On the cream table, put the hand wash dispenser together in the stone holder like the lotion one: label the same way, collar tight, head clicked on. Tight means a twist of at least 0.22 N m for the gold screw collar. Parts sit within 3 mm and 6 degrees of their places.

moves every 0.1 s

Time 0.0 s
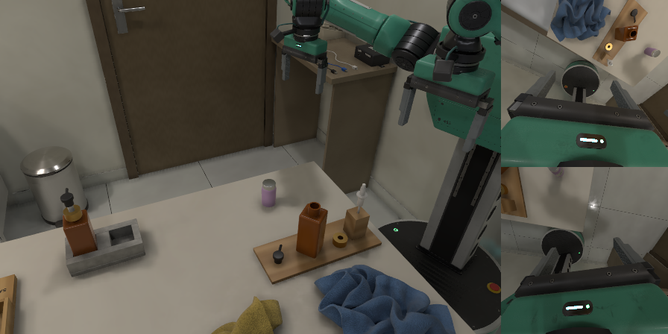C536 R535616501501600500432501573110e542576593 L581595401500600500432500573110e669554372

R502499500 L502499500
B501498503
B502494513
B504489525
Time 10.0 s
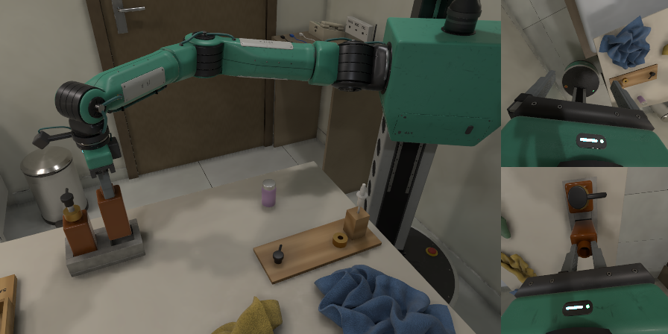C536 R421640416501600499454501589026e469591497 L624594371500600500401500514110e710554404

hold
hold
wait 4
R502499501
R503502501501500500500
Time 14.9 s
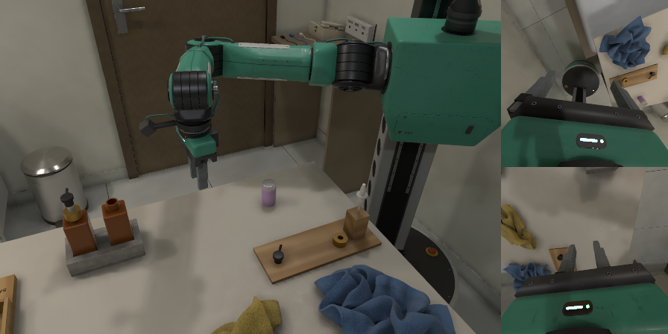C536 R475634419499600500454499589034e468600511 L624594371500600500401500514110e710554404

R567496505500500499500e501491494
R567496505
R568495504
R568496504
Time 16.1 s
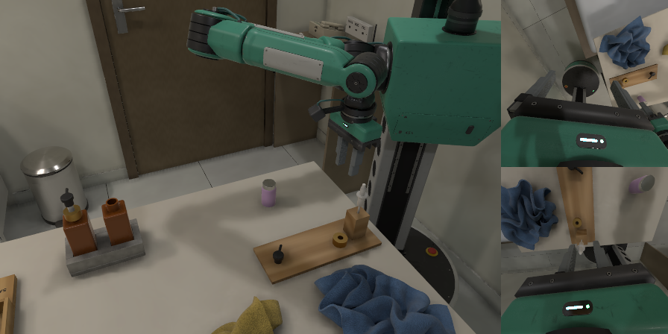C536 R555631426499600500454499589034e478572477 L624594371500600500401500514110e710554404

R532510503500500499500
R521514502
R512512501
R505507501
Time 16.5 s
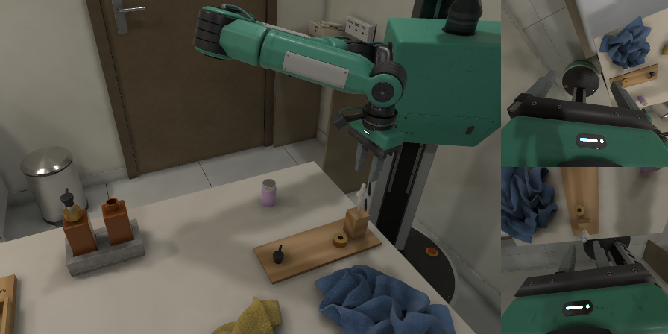C536 R565636426500600501454499589034e482569468 L624594371500600500401500514110e710554404

hold
hold
hold
R501509501
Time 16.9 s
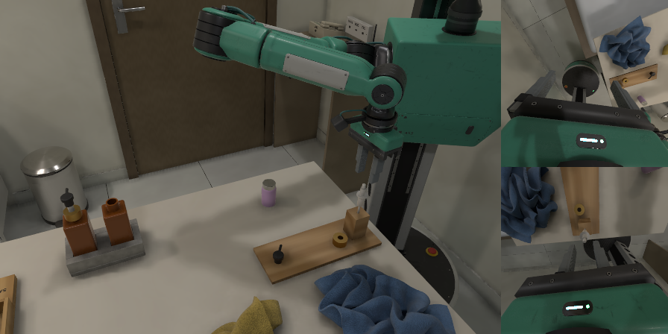C536 R565636426500600501454500589034e482569468 L624594371500600500401500514110e710554404

R500519501
R500523501501500499500
R501521501e500507494
R501517502
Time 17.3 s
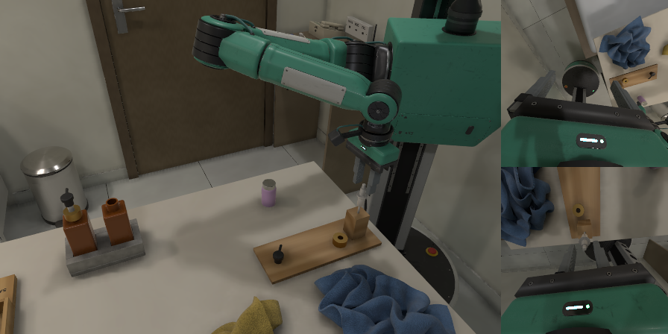C536 R565645426501600502454499589034e482573466 L624594371500600500401500514110e710554404

R501512502
R501507501
hold
R501499501
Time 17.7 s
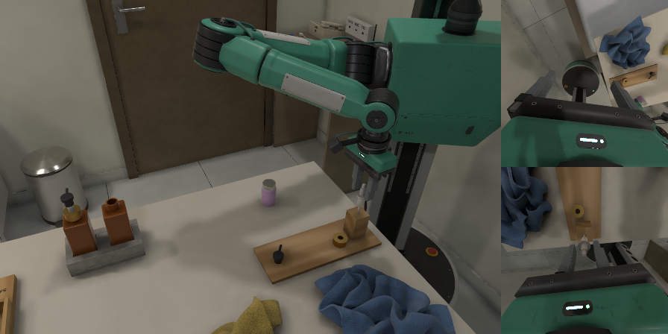C536 R565649427501600502454499589034e482574465 L624594371500600500401500514110e710554404

R501498501500500500475
hold
hold
R501499501500500500497
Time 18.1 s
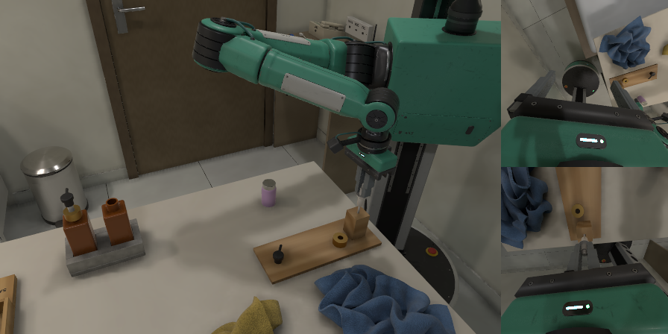C536 R565649427501600502454499589011e482574465 L624594371500600500401500514110e710554404

hold
hold
R501486501
R501471501
R501457500e503483509
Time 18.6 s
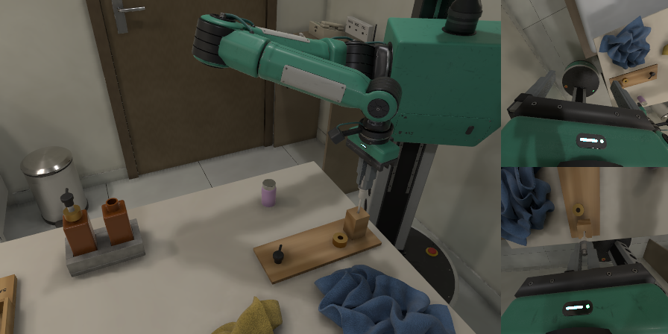C536 R565641427501600502454499589011e482573467 L624594371500600500401500514110e710554404

R499450500e502481512
R488448500e497488520
R473452499
R454466498
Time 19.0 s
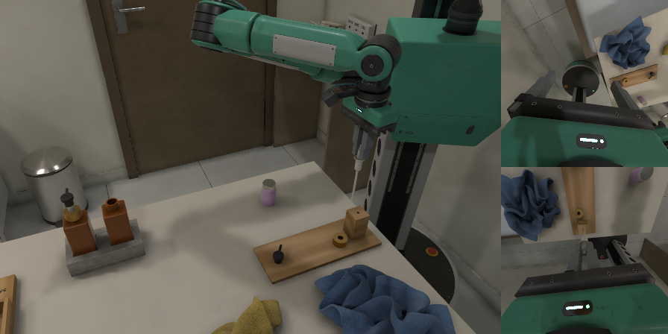C536 R557620426502600501454500589011e480568476 L624594371500600500401500514110e710554404

R441482498500501501500
R435490497e482528539
R435492496e487526534
R435492496e490525530
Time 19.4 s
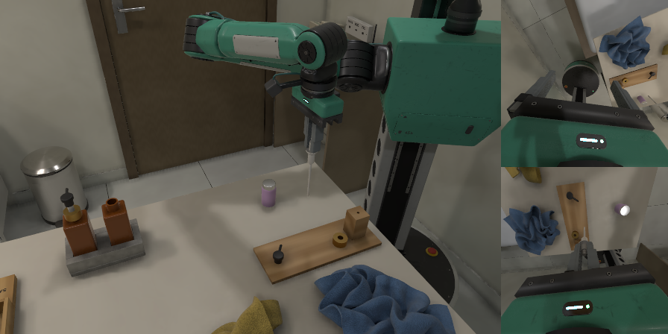C536 R529615424502600501454500589011e472580493 L624594371500600500401500514110e710554404

R435492497e493522525
R435492497500501501500
R434492496
R434492496
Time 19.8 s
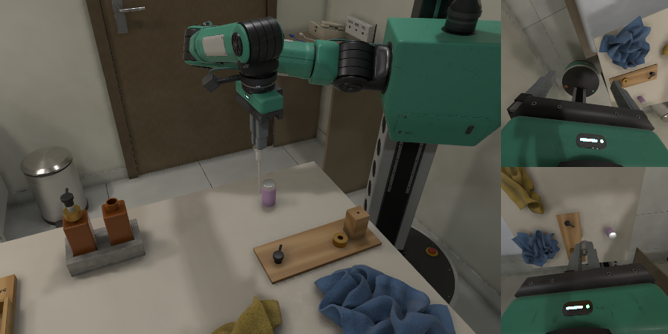C536 R501612422503600501455500589011e469589503 L624594371500600500401500514110e710554404

R435491496
R435491497500501502500
R434491496e500499500
R434492496e501494497
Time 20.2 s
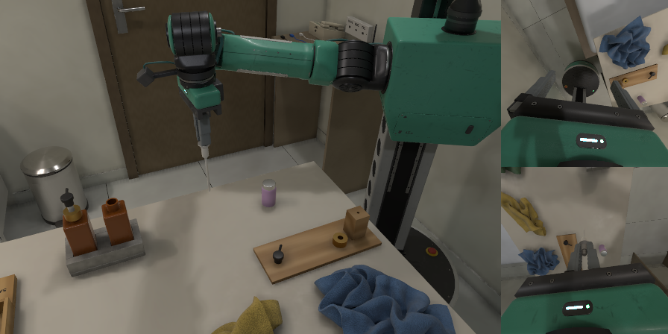C536 R472608419502600500455501589011e469591505 L624594371500600500401500514110e710554404

R435491496e502491494
R436491496
R436491496499501502500
R439492497
